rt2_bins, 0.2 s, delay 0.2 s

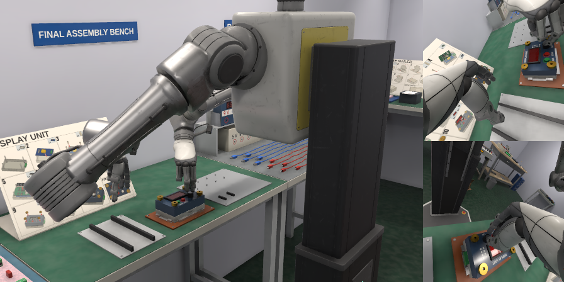R 398 -7 893, -3 3 -100, -70 71 4, 7, tips 17 39 133, 25 61 135, 7 62 135, -11 43 72. L 506 180 909, 0 0 -100, -64 77 0, 84, tips 11 -1 133, 26 -101 135, 7 -101 135, -11 -43 71. Base. Camera -497 898 1418, 64 -72 -28, -75 -66 0

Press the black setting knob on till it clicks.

0 128 128 126 128 128 128 255 128 123 132 129 129 130 128 128 130 128 128 129 128 128 128 128 128 128 49 128 128 128 128 128 128 128 128 128 128 128 128 128 128 128
